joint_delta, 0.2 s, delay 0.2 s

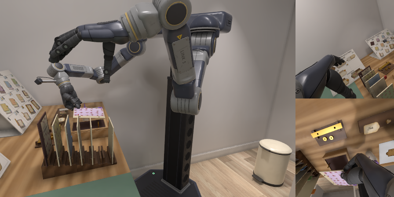R joints 54 55 -67 74 86 -101 98, 472 -195 119, -17 94 -30, -4 -31 -95, 0, tips 15 42 124, 16 53 126, 6 45 63, -10 43 56, -22 42 50. L joints 19 56 -2 83 57 -94 -23, 599 177 338, 20 -45 -87, -73 52 -44, 96, tips 15 12 123, 21 -106 124, 4 -106 125, -13 -107 122, -28 -104 102. Torso joints 594. Base. Camera 781 568 371, -69 -67 -25, -70 71 2

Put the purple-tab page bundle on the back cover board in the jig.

R460506505391528471478500t505524489i505477489m500500500r500500500l500500500 L500499500501500500500500 B500500500
